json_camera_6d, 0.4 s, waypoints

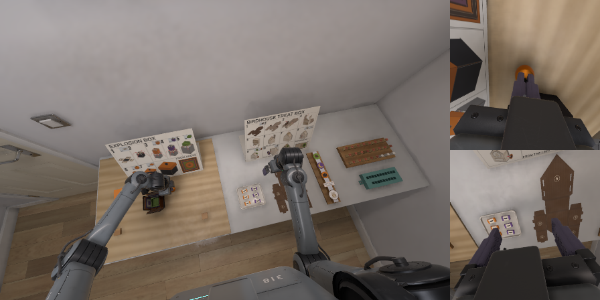R 247 101 806, 0 36 93, 98 -19 7, 94. L -309 217 920, 0 36 93, 21 91 -35, 5. Base. Camera 990, 0 -36 -93
{"right": {"position": [0.247, 0.101, 0.806], "rotation": [-0.202, -0.913, 0.355, 0.979, -0.189, 0.073], "gripper": 0.094}, "left": {"position": [-0.309, 0.217, 0.920], "rotation": [0.977, -0.198, 0.076, 0.212, 0.911, -0.354], "gripper": 0.005}, "base": [0.000, 0.000, 0.000]}

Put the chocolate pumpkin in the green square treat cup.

{"right": {"position": [0.247, 0.101, 0.806], "rotation": [-0.202, -0.913, 0.355, 0.979, -0.189, 0.073], "gripper": 0.094}, "left": {"position": [-0.315, 0.194, 0.844], "rotation": [0.977, -0.198, 0.075, 0.212, 0.911, -0.354], "gripper": 0.000}, "base": [0.000, 0.000, 0.000]}
